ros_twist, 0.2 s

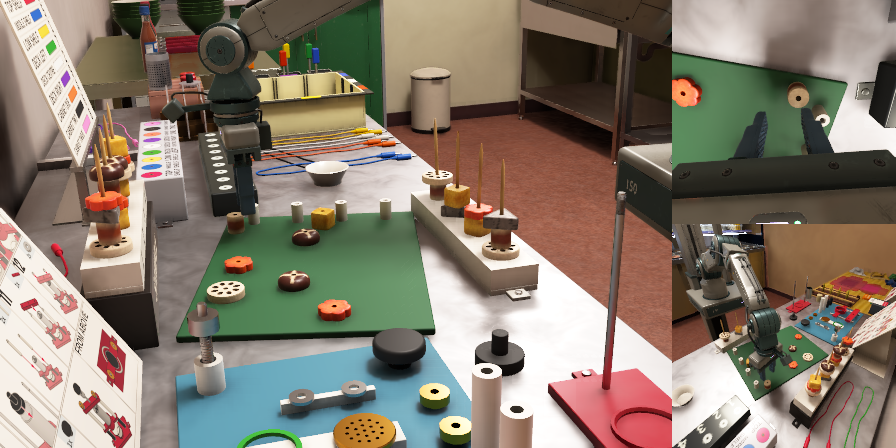R 736 -115 61, -1 1 -100, 13 -99 -1, 37. Base. Camera 690 975 422, -7 -93 -35, -99 10 -5

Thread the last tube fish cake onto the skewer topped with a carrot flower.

twist: {linear: {x: 0.068, y: -0.057, z: -0.010}, angular: {x: 0.01, y: -0.03, z: -0.07}}
gripper: {position: 0.037}
cmd_vel: {linear: {x: 0.000, y: 0.000}, angular: {z: 0.00}}
